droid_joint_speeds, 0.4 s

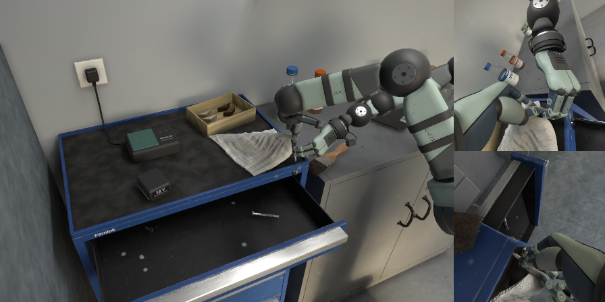R joints 114 -8 50 78 -12 -6 -128, 519 252 156, 67 52 -53, -62 78 -1, 0, tips 11 38 105, 18 38 104, 3 49 108, -11 47 104. L joints 142 3 -37 89 -67 -26 -34, 530 266 203, -1 0 -100, -62 78 1, 0, tips 14 -35 104, 14 -48 106, 5 -38 53, -8 -36 47. Torso joints 700. Camera -87 864 806, 68 -41 -61, -51 -86 0

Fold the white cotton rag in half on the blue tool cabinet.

[0.02, 0.00, 0.01, 0.01, 0.00, 0.00, 0.01, 1.00, 0.000, 0.000, 0.000, 0.000, 0.000, 0.000, 0.000, 0.000, 0.000, 0.000, 0.000, 0.000, 0.00, 0.00, 0.00, 0.01, 0.00, 0.00, 0.00, 1.00, 0.000, 0.000, 0.000, 0.000, 0.000, 0.000, 0.000, 0.000, 0.000, 0.000, 0.000, 0.000, 0.001]
